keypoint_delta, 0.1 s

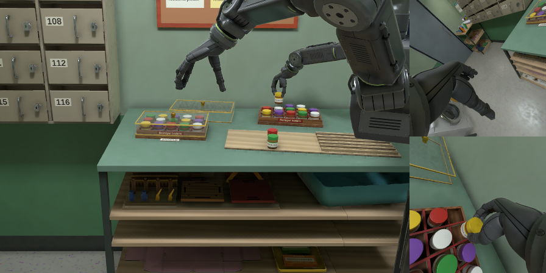R 338 476 1899, 0 100 0, -53 0 85, 32, tips 12 16 104, 20 60 105, 5 61 105, -8 36 47, -18 35 43. L -5 231 993, 0 100 0, 94 0 -33, 81, tips 13 10 103, 18 -89 104, 3 -90 105, -11 -90 102, -24 -88 86. Base. Camera 581, 0 34 94, 100 -1 0

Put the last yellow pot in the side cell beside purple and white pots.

R499509498492501513508501488t501512498i499495499m500493498r500500500l500500500 L500500500
